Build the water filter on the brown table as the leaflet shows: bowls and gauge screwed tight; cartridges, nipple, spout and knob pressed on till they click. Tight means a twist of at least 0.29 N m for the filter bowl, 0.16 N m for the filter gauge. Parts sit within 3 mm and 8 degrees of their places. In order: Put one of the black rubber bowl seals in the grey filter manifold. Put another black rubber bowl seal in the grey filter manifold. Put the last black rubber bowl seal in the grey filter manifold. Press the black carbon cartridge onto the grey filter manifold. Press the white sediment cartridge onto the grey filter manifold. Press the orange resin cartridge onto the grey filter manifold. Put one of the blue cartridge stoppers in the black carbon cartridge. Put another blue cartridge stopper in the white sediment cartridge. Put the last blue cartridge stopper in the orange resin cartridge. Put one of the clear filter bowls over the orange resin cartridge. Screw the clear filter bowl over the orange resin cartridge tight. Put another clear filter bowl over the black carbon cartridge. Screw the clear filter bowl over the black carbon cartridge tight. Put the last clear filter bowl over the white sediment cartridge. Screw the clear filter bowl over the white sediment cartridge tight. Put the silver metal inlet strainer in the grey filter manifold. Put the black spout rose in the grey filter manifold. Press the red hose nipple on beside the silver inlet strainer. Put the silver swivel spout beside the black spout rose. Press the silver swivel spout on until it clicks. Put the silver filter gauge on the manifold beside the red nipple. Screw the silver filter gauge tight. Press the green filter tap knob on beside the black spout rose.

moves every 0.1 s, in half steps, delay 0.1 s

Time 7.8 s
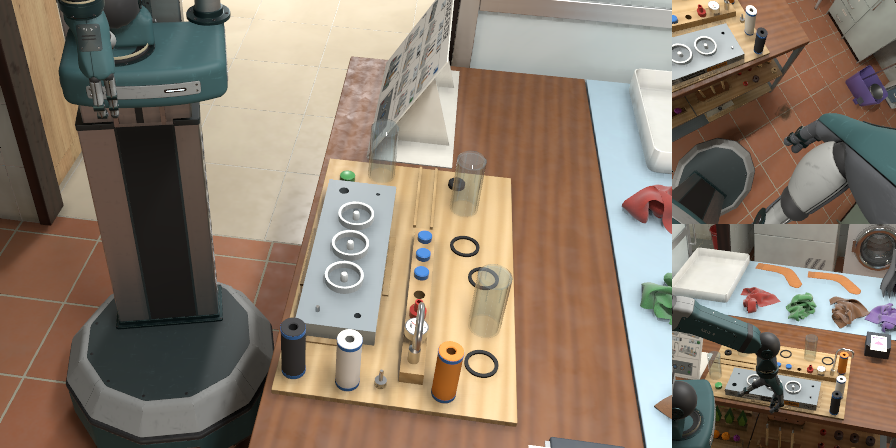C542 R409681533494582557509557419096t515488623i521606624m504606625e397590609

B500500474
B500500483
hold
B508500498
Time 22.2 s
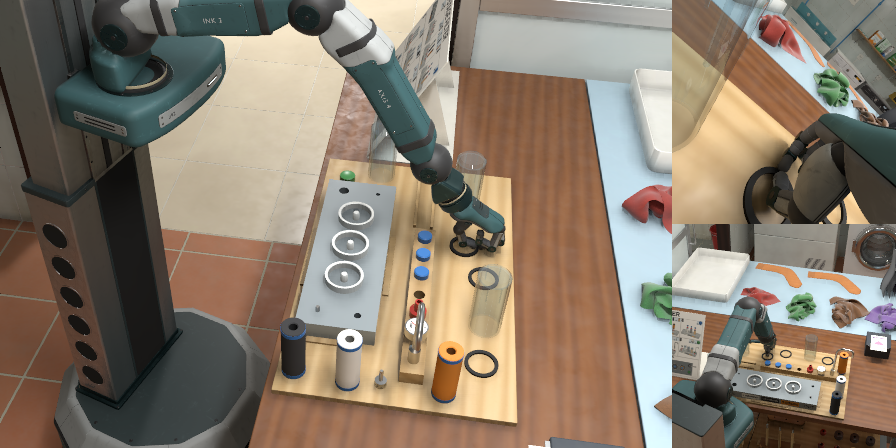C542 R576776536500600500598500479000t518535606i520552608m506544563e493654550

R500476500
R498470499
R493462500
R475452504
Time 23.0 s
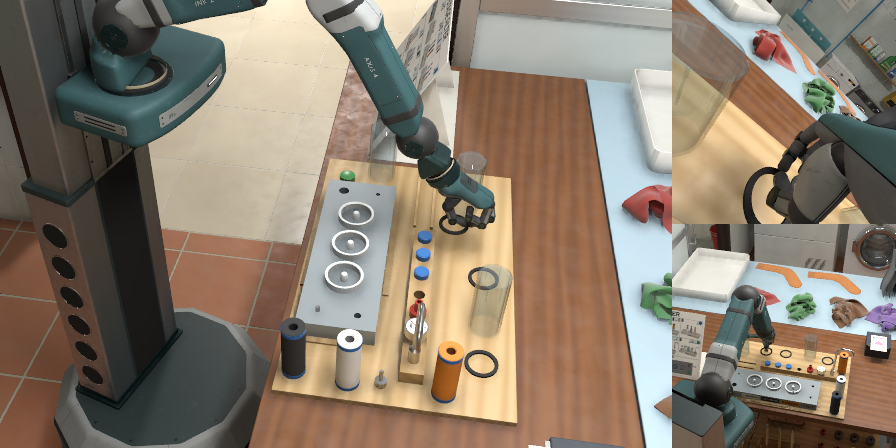C542 R564761538503600499598497479000t518535606i520552608m506544563e486634551

R399496517500502496500
R399500517499500495500
R399502517499500495500
R402502517498500496500
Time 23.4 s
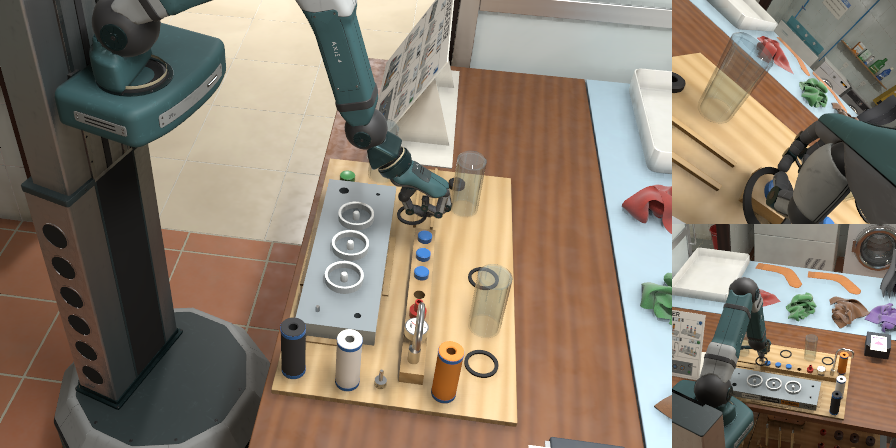C542 R546759541507600498597493478000t518535606i520552608m506544563e482627551

R407502517499502497500
R420500513499502497500
R438500510499500497500
R464502507
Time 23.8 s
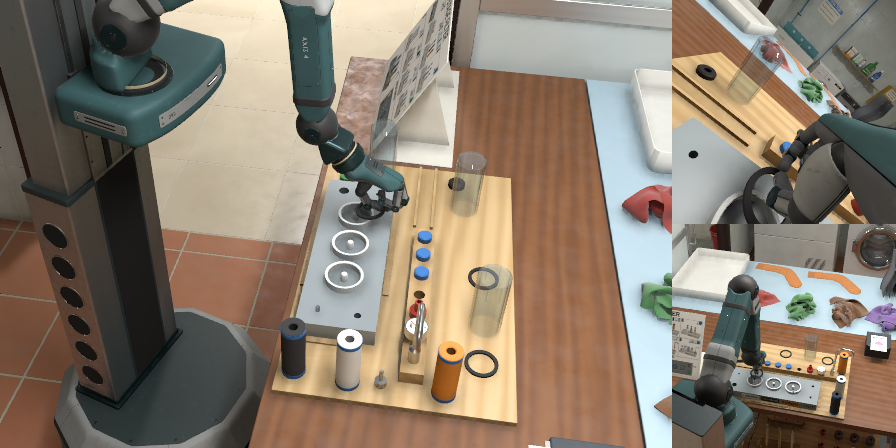C542 R527759544511599498597489477000t518535606i520552608m506544563e479623551

R486502504500500500500
hold
hold
R500508500
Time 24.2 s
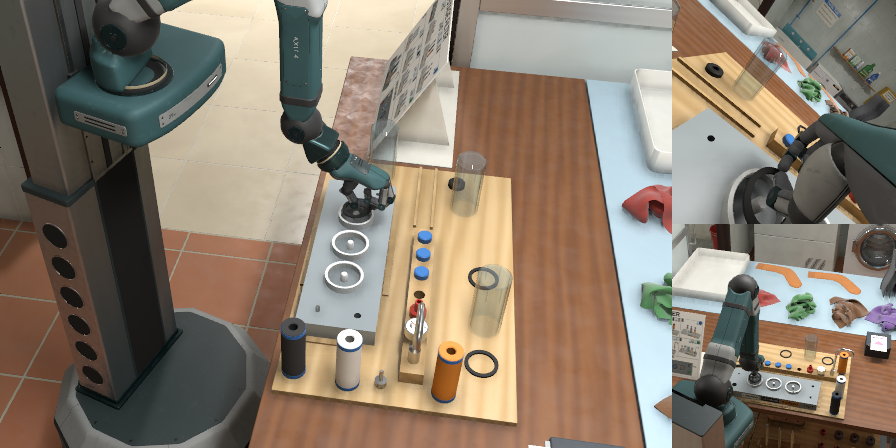C542 R523760545512599497597488478000t518535606i520552608m506544563e479623551

R499516502502500501500
R499518502
R500514500
R497508501500500500500
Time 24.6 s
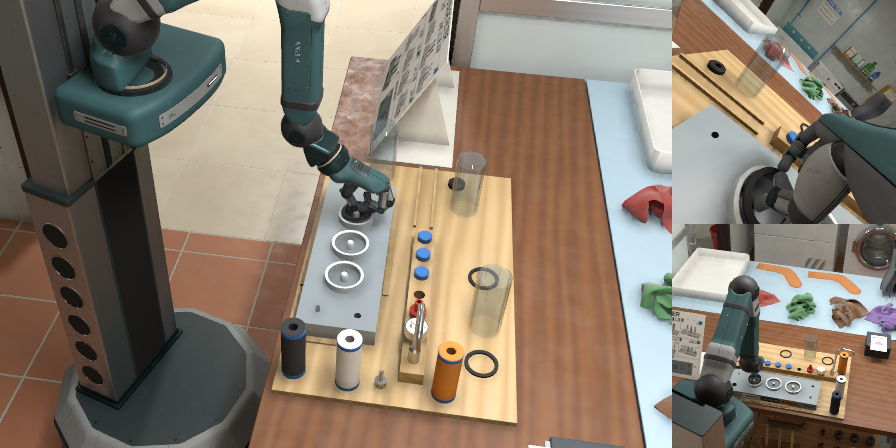C542 R522762545511599498597489477000t518535606i520552608m506544563e480625551

R496504500
hold
hold
hold
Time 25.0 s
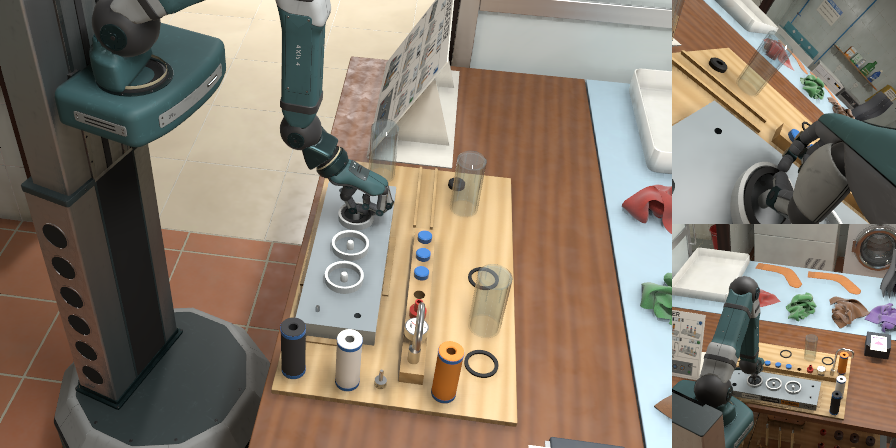C542 R522763545511599498597489477000t518535606i520552608m506544563e481626551

R499498502t500502499i500498499
Rt500499500i500499500
R500496500t500498500i500502500
Rt500495500i500505500
R498496499t500493502i499511500m500499503
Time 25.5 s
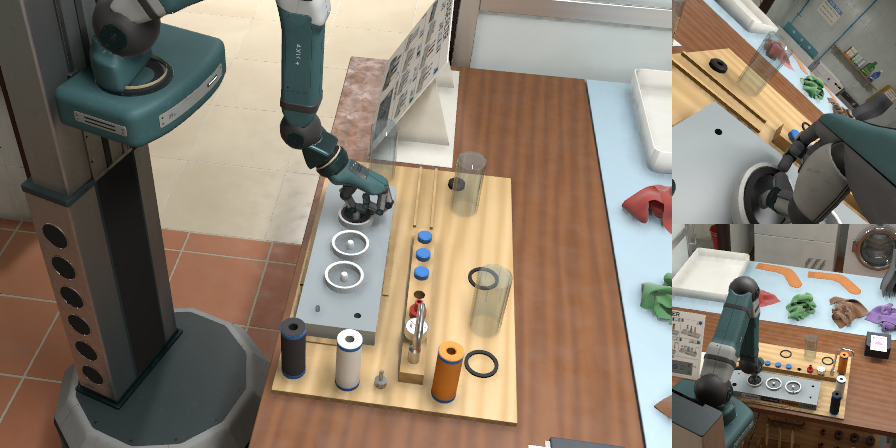C542 R522763545511599498597489477000t518534606i520552608m506544563e481626551

R501496498t500497500m500500506
R519486491i498507500m500499507
R543478479501502503500m500500506
R568482463501504505500t500501500i499501500m500500505
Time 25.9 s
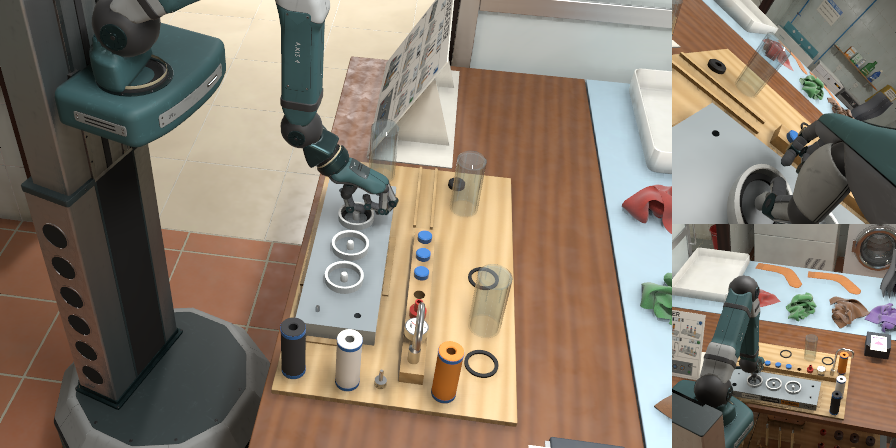C542 R523761545511599497597489477009t517529606i518563608m506544568e480625551

R586494453501506505500
R596504447502506504500m500500502
R599508447501506503500
R598510448500504504500m500500501
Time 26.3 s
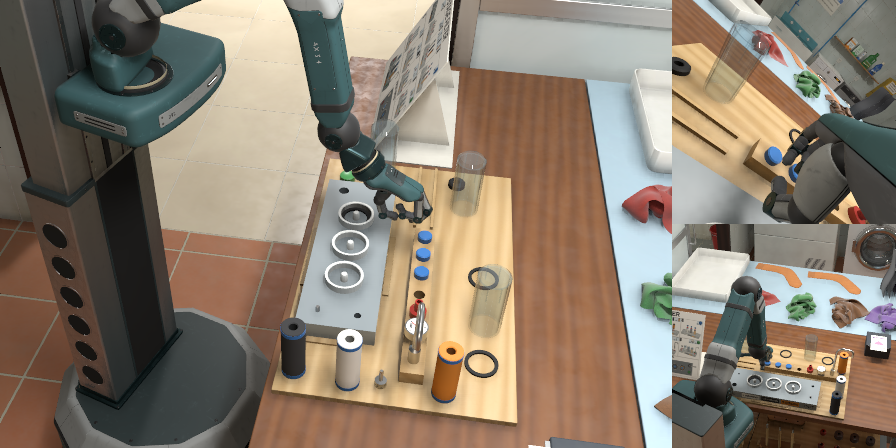C542 R542760535507600498596493473008t518530606i518564608m506543573e481628547

R599510447501504505500
R599510447502504504500
R596510447501504503500
R595514449501504503500
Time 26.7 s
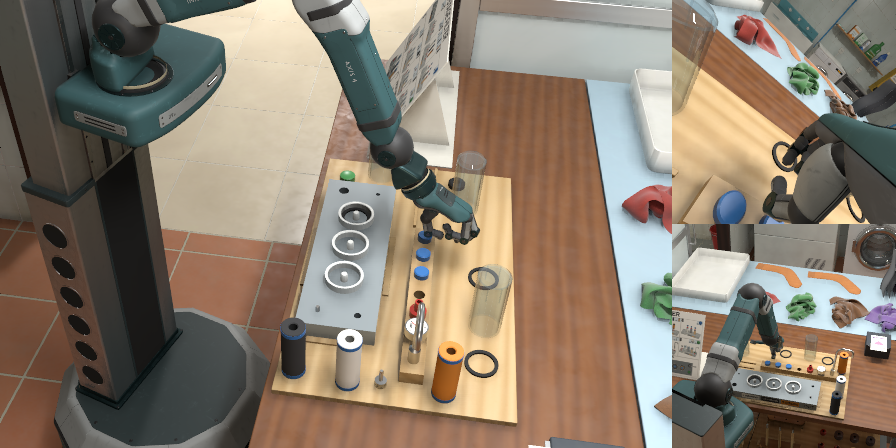C542 R560762525503600499595497470008t518530606i518564608m506543574e485636544

R589518450501504503500
R573526459501502503500
R549530471
R524522486
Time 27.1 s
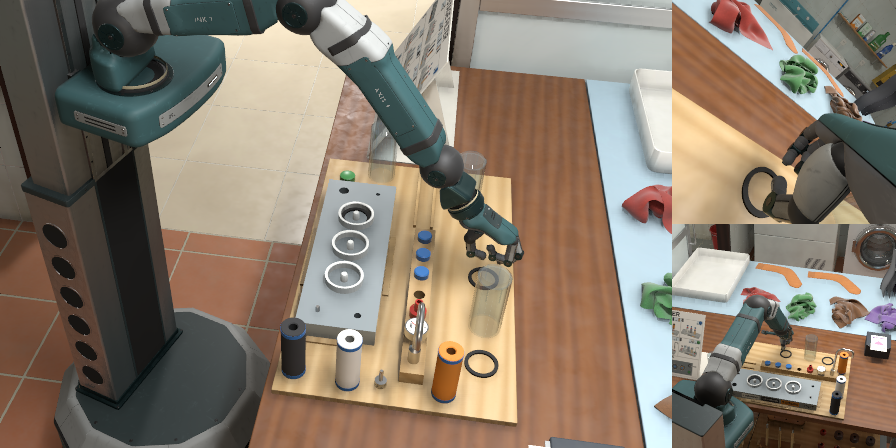C542 R578766516499600500595501468008t518530606i518564608m506543574e490651541

R507508495
hold
hold
R502516497
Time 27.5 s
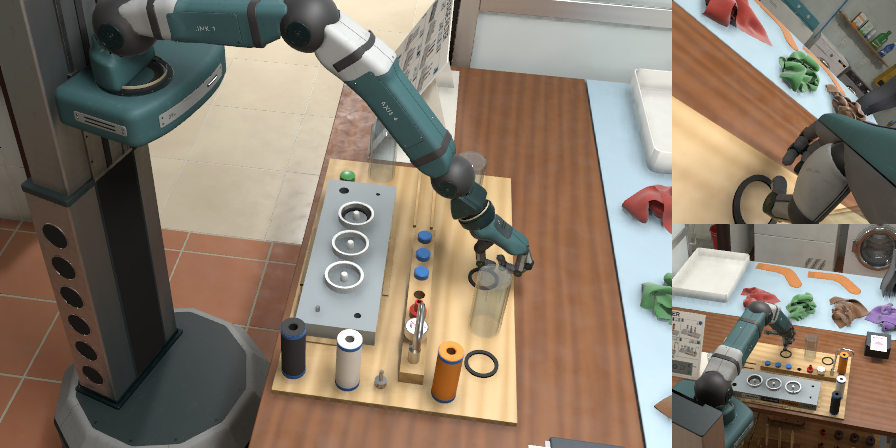C542 R582769514500600500595500468008t518530606i518564608m506543574e491657540

R501534494500502500500
R501540494
R499534497
R498520499
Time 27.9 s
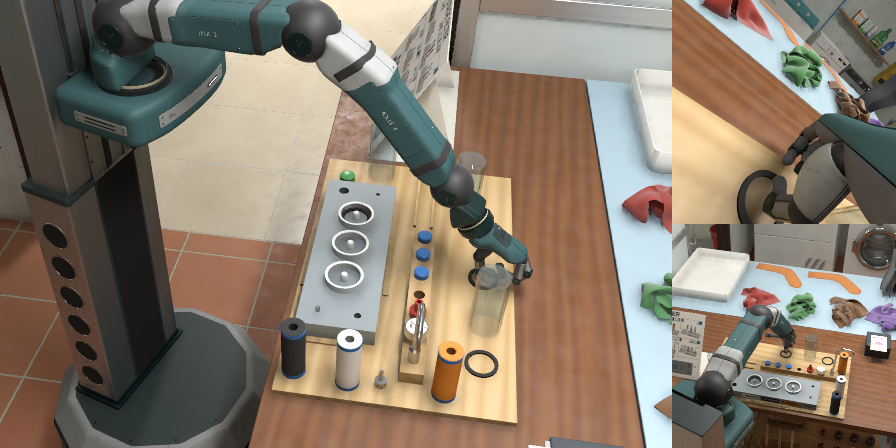C542 R582774513500600500595500467008t518530606i518564608m506543574e492662540

R500508500
hold
hold
Rt500505500i500496501
R500502500
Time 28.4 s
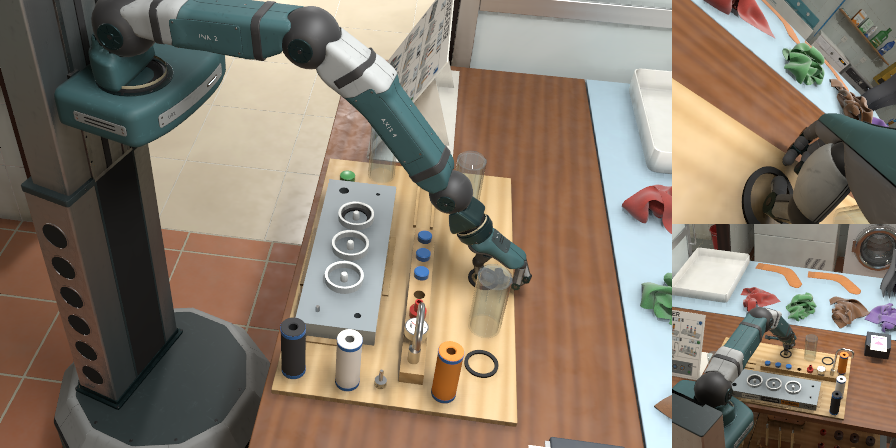C542 R582776513500600500594500467008t518530606i518563607m506543574e492664539

Ri500495500
Ri501495500
Rt500497500i501495500
R497502501t500496500i501495500
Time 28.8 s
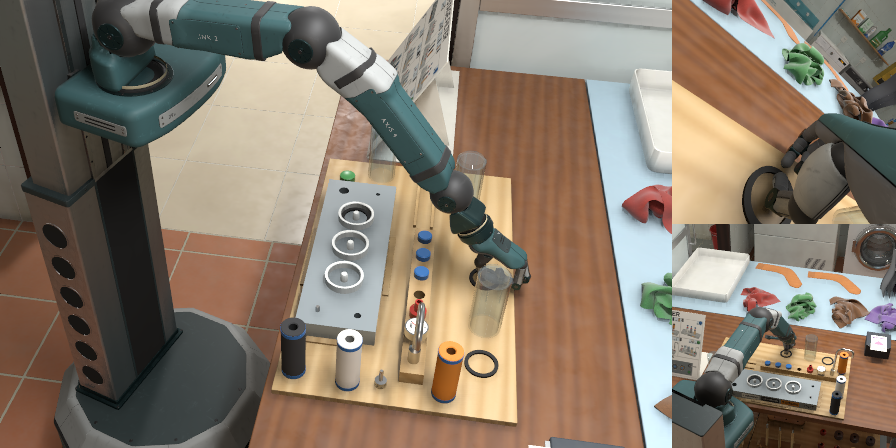C542 R582776513500600500594500467002t518535606i518559608m507543574e492664539

Ri500495500
Ri500495500
Ri500497500
Rt500503499i500498499m500500499
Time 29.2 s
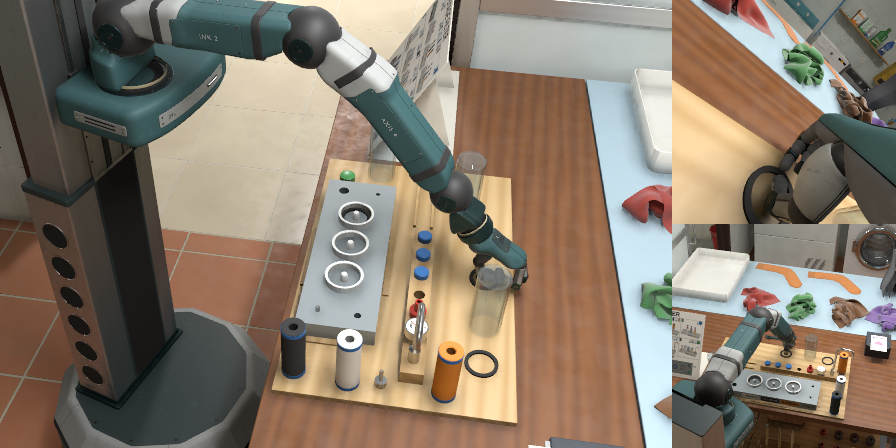C542 R582776513500600500594500467003t517531606i519554608m507543574e492664539

Rt501506498i501497497m500500497
Ri501497498
Ri500497499m500500497
Rm500500497
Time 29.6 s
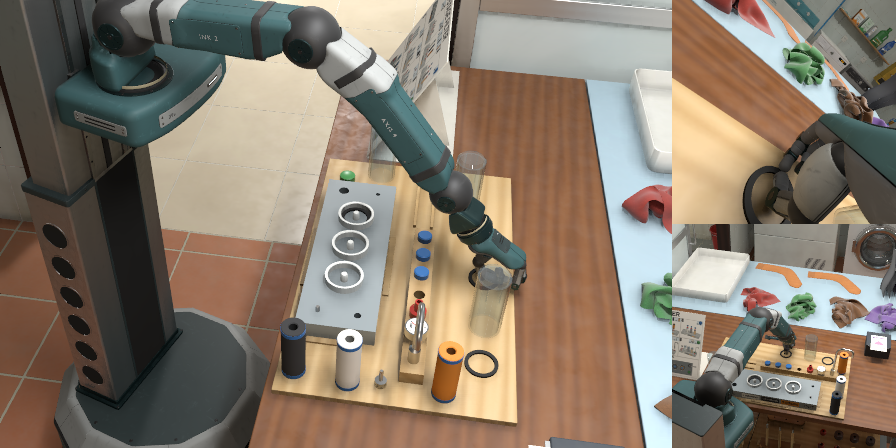C542 R582776513500600500594500467000t518535605i519552606m507544572e492664539

R500502500t500503499i500497499m500500497
Rt500504499i501496499m500500497
R500504500m500500497
Rm500500497
